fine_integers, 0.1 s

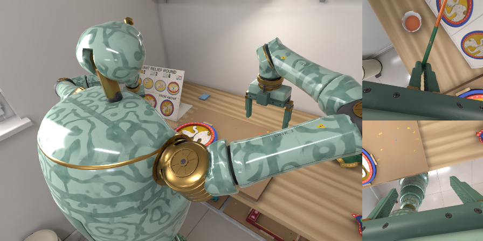R 416 -228 1146, 0 0 -100, 0 -100 0, 110. L 393 494 976, 11 31 -94, 77 -62 -11, 8. Base. Camera -159 -475 1597, 54 61 -58, 68 -72 -13
41623,-22795,114588,-31413,15,-23,11000,39300,49395,97609,-26119,-12237,-3431,765,0,0,0

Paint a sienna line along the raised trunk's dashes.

41635,-22797,114579,-31419,15,-21,11000,39848,54496,95577,-23834,-13921,-5474,33,5,-28,6
